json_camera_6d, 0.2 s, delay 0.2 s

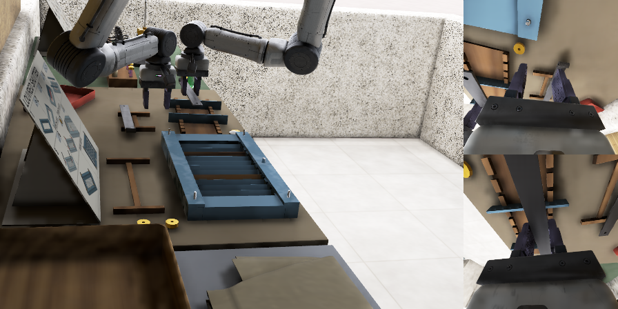R -127 -195 1883, -9 93 35, -97 0 -25, 27. L -212 -144 1724, -9 93 36, -97 0 -25, 46. Base. Camera 1412, 9 -93 -36
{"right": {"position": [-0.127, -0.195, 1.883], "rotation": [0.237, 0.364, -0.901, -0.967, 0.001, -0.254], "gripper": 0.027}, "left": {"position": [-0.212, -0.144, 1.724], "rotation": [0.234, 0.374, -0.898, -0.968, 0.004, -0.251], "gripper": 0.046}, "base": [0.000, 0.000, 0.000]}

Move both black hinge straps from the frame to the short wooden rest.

{"right": {"position": [-0.234, -0.190, 1.859], "rotation": [0.237, 0.367, -0.899, -0.967, -0.001, -0.256], "gripper": 0.000}, "left": {"position": [-0.172, -0.121, 1.677], "rotation": [0.226, 0.373, -0.900, -0.970, 0.000, -0.244], "gripper": 0.046}, "base": [0.000, 0.000, 0.000]}
